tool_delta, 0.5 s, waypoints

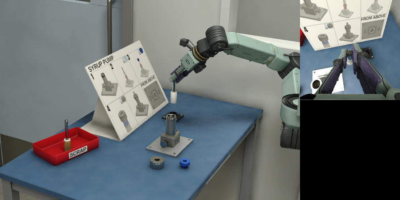R 107 631 1753, -53 73 43, 63 0 77, 11. Camera 852, 1 38 92, 100 -2 0

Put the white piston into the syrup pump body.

R474409437512501487489
